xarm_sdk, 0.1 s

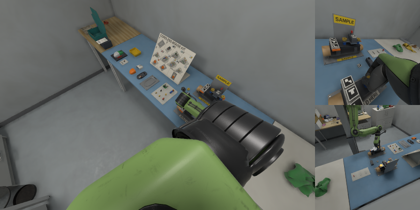R 257 -435 132, 18 -16 -97, -67 -75 0, 0, tips 23 41 119, 15 62 126, 6 44 68, -10 40 61. Base. Camera 105 -38 809, 40 -26 -88, -54 -84 0
arm.set_servo_cartesian([256.8, -435.1, 131.7, -179.9, -13.9, -41.7])
arm.set_gripper_position(0)
arm.move_thumb(22.9, 40.8, 118.9)
arm.move_index(15.2, 62.1, 125.8)
arm.move_middle(6.5, 44.3, 68.2)
arm.move_ring(-10.1, 40.5, 61.1)
base.move(0.0, 0.0, 0.0)

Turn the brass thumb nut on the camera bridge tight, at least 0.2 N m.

arm.set_servo_cartesian([255.7, -431.6, 131.5, -179.8, -13.7, -41.8])
arm.set_gripper_position(241)
arm.move_thumb(13.9, 15.8, 122.9)
arm.move_index(13.2, 76.0, 126.8)
arm.move_middle(6.5, 43.5, 70.4)
arm.move_ring(-10.1, 40.5, 66.1)
